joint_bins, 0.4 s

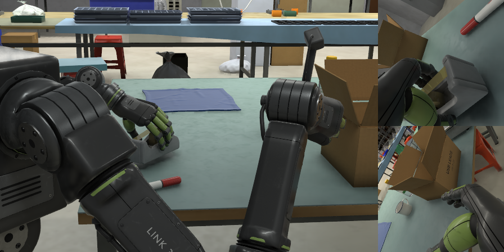R joints 11 44 29 127 -116 76 -86, 466 -331 980, 57 79 -23, 73 -62 -28, 96, tips 15 -12 123, 21 106 124, 4 106 125, -13 107 122, -28 104 102. L joints 42 35 -35 101 73 -64 -51, 533 101 792, 43 -15 -89, -10 97 -21, 53, tips 15 -10 125, 21 -77 125, 4 -79 126, -13 -81 122, -27 -75 109. Torso joints 264. Camera -339 -743 1220, 73 61 -30, 64 -77 1

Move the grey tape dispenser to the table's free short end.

128 128 128 128 128 128 128 255 128 128 128 128 128 128 128 128 128 128 128 128 128 128 128 121 130 128 128 127 133 123 102 128 131 130 128 126 128 128 127 128 128 128 128 128 128 128 128
